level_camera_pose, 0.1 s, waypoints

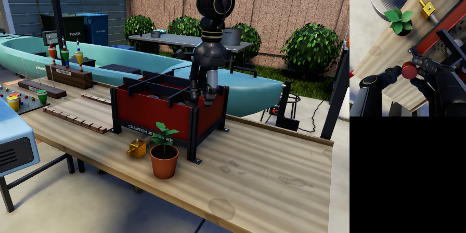R 107 280 754, -1 100 1, -17 -1 99, 36, tips 0 -26 175, 30 19 176, 0 33 179, -30 19 176. Base. Camera 544, 1 42 91, 100 -3 0
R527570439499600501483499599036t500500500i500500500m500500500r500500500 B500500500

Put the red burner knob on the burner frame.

R514567441498600500454499589022t500507498m500485496
